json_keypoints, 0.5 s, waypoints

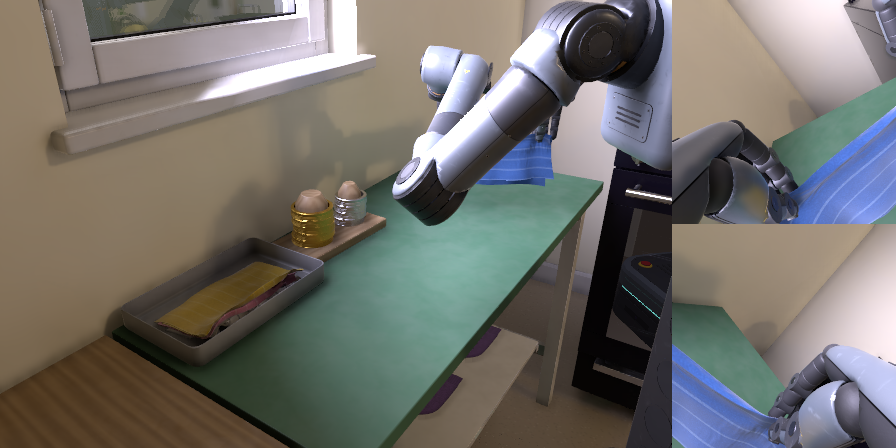R 462 58 976, 17 -7 -98, 92 -33 19, 0, tips 17 43 124, 24 57 126, 6 56 125, -13 48 121. L 522 239 977, 17 -8 -98, -89 42 -19, 0, tips 16 -43 124, 24 -58 126, 6 -57 125, -13 -49 121. Base. Camera -682 654 1344, 90 -10 -43, -13 -99 -3
{"right": {"points": [441.1, 66.5, 1093.9, 452.8, 61.8, 974.1, 471.3, 55.1, 977.9], "thumb": [17.2, 42.6, 123.7], "index": [24.4, 57.2, 125.9], "middle": [5.6, 55.7, 125.1], "ring": [-12.7, 48.2, 121.4]}, "left": {"points": [501.9, 248.7, 1094.6, 513.4, 243.3, 974.8, 531.2, 235.0, 978.6], "thumb": [16.1, -43.1, 123.7], "index": [24.5, -58.3, 125.5], "middle": [5.6, -56.6, 125.2], "ring": [-12.8, -49.5, 121.2]}, "base": [0.0, 0.0, 0.000]}

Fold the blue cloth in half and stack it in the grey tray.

{"right": {"points": [420.8, 91.5, 1094.7, 434.6, 87.1, 975.1, 453.8, 81.5, 979.3], "thumb": [23.1, 81.8, 100.4], "index": [22.4, 30.1, 112.9], "middle": [5.6, 42.6, 118.5], "ring": [-13.0, 48.7, 121.0]}, "left": {"points": [474.4, 278.9, 1095.6, 487.4, 273.2, 976.0, 505.7, 266.2, 980.0], "thumb": [22.9, -82.3, 100.3], "index": [22.6, -32.1, 113.1], "middle": [5.6, -42.8, 117.9], "ring": [-12.3, -49.5, 121.2]}, "base": [0.1, 0.0, 0.000]}
